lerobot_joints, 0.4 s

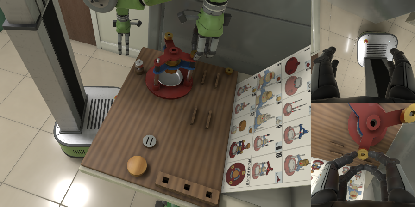R joints 11 -16 76 53 119 150 17, 487 -276 1035, 0 0 -100, -1 100 0, 22, tips 18 -19 146, 18 19 146, -18 7 142, -18 -5 142. L joints -16 -30 1 95 158 79 -96, 209 161 696, 0 0 -100, 0 -100 0, 126, tips 18 74 147, 18 -74 147, -18 -74 147, -18 74 147. Torso joints 827. Base. Camera 302 -825 1526, 6 58 -81, 100 -2 6
{"right_j1.pos": 10.9, "right_j2.pos": -15.8, "right_j3.pos": 75.8, "right_j4.pos": 53.5, "right_j5.pos": 118.6, "right_j6.pos": 149.5, "right_j7.pos": 17.2, "right_grip.pos": 17, "right_thumb_x.pos": 18.1, "right_thumb_y.pos": -19.4, "right_thumb_z.pos": 146.2, "right_index_x.pos": 18.4, "right_index_y.pos": 18.6, "right_index_z.pos": 146.4, "right_middle_x.pos": -18.4, "right_middle_y.pos": 6.7, "right_middle_z.pos": 142.4, "right_ring_x.pos": -18.4, "right_ring_y.pos": -5.2, "right_ring_z.pos": 142.3, "left_j1.pos": -15.9, "left_j2.pos": -29.9, "left_j3.pos": 1.5, "left_j4.pos": 94.9, "left_j5.pos": 157.8, "left_j6.pos": 78.6, "left_j7.pos": -96.4, "left_grip.pos": 100, "left_thumb_x.pos": 18.4, "left_thumb_y.pos": 74.0, "left_thumb_z.pos": 146.6, "left_index_x.pos": 18.4, "left_index_y.pos": -74.1, "left_index_z.pos": 146.5, "left_middle_x.pos": -18.4, "left_middle_y.pos": -74.0, "left_middle_z.pos": 146.6, "left_ring_x.pos": -18.4, "left_ring_y.pos": 74.1, "left_ring_z.pos": 146.5, "t1.pos": 826.7, "forward.pos": 0.0, "left.pos": 0.0, "turn_left.pos": 0.0}

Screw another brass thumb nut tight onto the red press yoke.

{"right_j1.pos": 13.0, "right_j2.pos": -16.7, "right_j3.pos": 75.6, "right_j4.pos": 54.8, "right_j5.pos": 117.8, "right_j6.pos": 150.4, "right_j7.pos": 71.0, "right_grip.pos": 6, "right_thumb_x.pos": 18.0, "right_thumb_y.pos": -6.4, "right_thumb_z.pos": 142.1, "right_index_x.pos": 18.4, "right_index_y.pos": -0.4, "right_index_z.pos": 139.4, "right_middle_x.pos": -18.4, "right_middle_y.pos": 1.7, "right_middle_z.pos": 140.4, "right_ring_x.pos": -18.4, "right_ring_y.pos": -0.3, "right_ring_z.pos": 140.3, "left_j1.pos": -15.9, "left_j2.pos": -29.8, "left_j3.pos": 1.4, "left_j4.pos": 94.7, "left_j5.pos": 157.9, "left_j6.pos": 78.3, "left_j7.pos": -96.3, "left_grip.pos": 100, "left_thumb_x.pos": 18.4, "left_thumb_y.pos": 74.0, "left_thumb_z.pos": 146.6, "left_index_x.pos": 18.4, "left_index_y.pos": -74.1, "left_index_z.pos": 146.5, "left_middle_x.pos": -18.4, "left_middle_y.pos": -74.1, "left_middle_z.pos": 146.5, "left_ring_x.pos": -18.4, "left_ring_y.pos": 74.1, "left_ring_z.pos": 146.5, "t1.pos": 827.9, "forward.pos": 0.0, "left.pos": 0.0, "turn_left.pos": 0.0}
